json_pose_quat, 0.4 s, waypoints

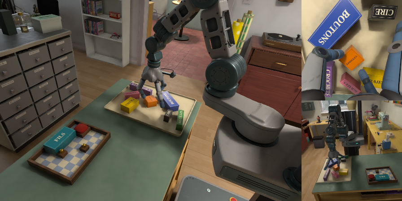R 520 -136 69, -1 0 -100, 66 75 0, 58, tips 0 -39 158, 124 0 138, 0 39 158, -124 0 138. Base. Camera 229 616 605, 29 -76 -58, -91 -41 8
{"arm": {"position": [0.520, -0.136, 0.069], "rotation": [0.004, -0.355, -0.935, 0.000], "gripper": 0.058, "thumb": [0.000, -0.039, 0.158], "index": [0.124, 0.000, 0.138], "middle": [0.000, 0.039, 0.158], "ring": [-0.124, 0.000, 0.138]}, "base": [0.000, 0.000, 0.000]}

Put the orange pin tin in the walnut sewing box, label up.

{"arm": {"position": [0.520, -0.137, 0.057], "rotation": [0.004, -0.359, -0.933, 0.000], "gripper": 0.049, "thumb": [0.000, -0.034, 0.158], "middle": [0.000, 0.034, 0.158]}}
